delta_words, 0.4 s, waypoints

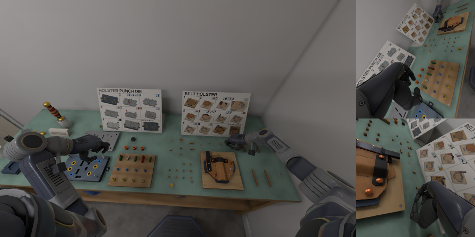R 337 753 425, 0 100 1, -79 -1 61, 3, tips 17 33 107, 19 59 108, 6 44 65, -10 41 58, -21 40 53. L -338 536 264, 0 100 0, -67 0 -74, 10, tips 17 -29 107, 18 -65 108, 6 -44 74, -10 -40 66, -22 -39 59. Base. Head 3 48. Camera 769, 0 74 67, 100 0 0

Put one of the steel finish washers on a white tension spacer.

R right 1 up 47 ccw 1 close 3t501503498i500496498m500500500r500501499l500501499 L right 0 tipaway 0 open 1t500500500i500500500m500500499r500500499l500500500 B500500500 E501500
